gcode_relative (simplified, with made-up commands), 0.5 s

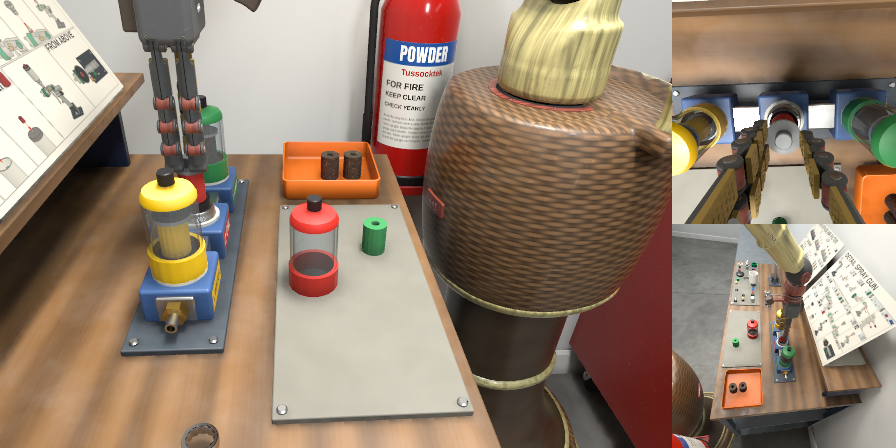R 590 108 1004, 1 0 -100, -19 -98 -1, 32. Camera 580 672 1242, -25 -81 -53, -96 27 3

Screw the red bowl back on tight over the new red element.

G91 G1 X-15.6 Y14.2 Z28.9 A-0.1 B0.1 C15.9 S66.8
